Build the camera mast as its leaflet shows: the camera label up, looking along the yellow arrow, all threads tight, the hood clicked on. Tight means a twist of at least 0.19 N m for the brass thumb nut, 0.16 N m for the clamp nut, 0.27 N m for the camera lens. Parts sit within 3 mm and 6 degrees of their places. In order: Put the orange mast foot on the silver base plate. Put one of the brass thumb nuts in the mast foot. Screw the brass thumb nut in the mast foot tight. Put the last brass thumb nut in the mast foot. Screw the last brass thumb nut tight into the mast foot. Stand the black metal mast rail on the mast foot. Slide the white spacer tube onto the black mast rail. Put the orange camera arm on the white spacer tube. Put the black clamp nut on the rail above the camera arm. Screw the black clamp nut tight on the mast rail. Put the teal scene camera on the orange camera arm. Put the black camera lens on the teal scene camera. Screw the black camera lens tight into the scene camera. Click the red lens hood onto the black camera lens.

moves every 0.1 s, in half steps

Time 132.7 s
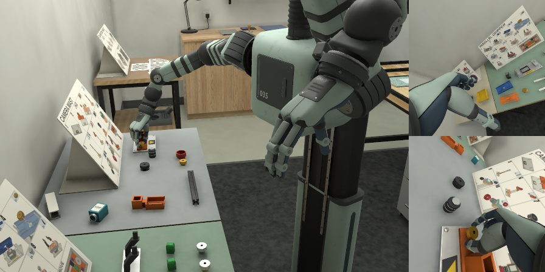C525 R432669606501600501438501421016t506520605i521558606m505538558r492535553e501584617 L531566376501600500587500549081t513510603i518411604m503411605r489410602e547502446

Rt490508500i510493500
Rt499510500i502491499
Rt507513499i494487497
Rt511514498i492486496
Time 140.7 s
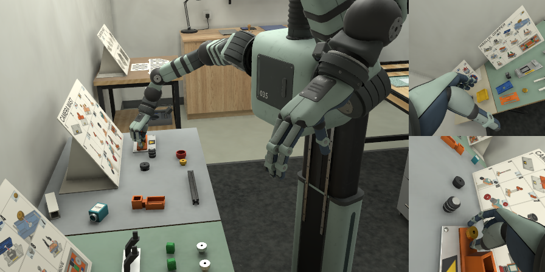C525 R432669607500600501438501421007t499526605i528552605m505538558r492535553e501584617 L531566376501600500587500549081t513510603i518411604m503411605r489410602e547502446

Rt510514498i493486496
Rt512509499i492489497
Ri493490496
Rt511508499
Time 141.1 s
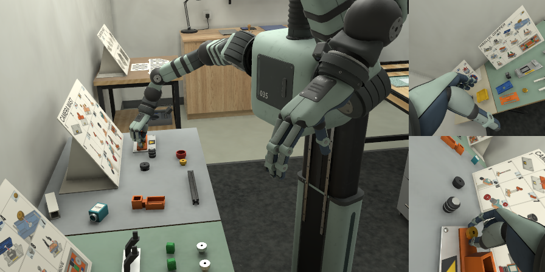C525 R432669606500600500438501421005t504527605i523551606m505538558r492535553e501584617 L531566376501600500587500549081t513510603i518411604m503411605r489410602e547502446

Rt511510497
Rt511511496i494489495
Rt511511496
Rt511512496i493488495
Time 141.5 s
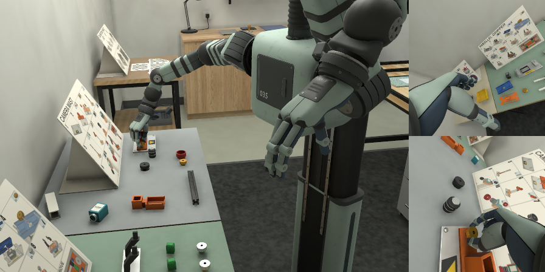C525 R432669606500600501438501421009t508525605i519554605m505538558r492535553e501584617 L531566376501600500587500549081t513510603i518411604m503411605r489410602e547502446

Rt510513495
Rt509514495
Rt504499500i497500500
Rt502497500i498502500
